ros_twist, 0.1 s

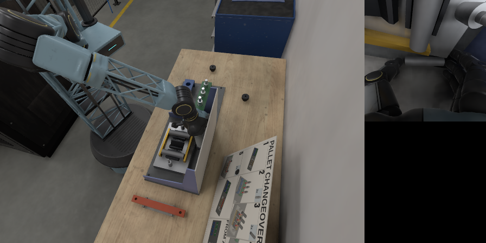R 800 67 29, 21 18 -96, -55 84 3, 109, tips 0 -68 176, 30 67 178, 0 64 178, -30 61 178. Camera 1067 -304 849, -41 38 -83, 79 61 -11

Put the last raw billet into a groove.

twist: {linear: {x: 0.000, y: 0.000, z: 0.000}, angular: {x: 0.00, y: 0.00, z: 0.00}}
gripper: {position: 0.080}
thumb: {thumb_x: 0.000, thumb_y: 0.015, thumb_z: -0.009}
index: {index_x: 0.000, index_y: 0.000, index_z: 0.000}
middle: {middle_x: 0.000, middle_y: -0.022, middle_z: -0.010}
ring: {ring_x: 0.000, ring_y: 0.000, ring_z: 0.000}
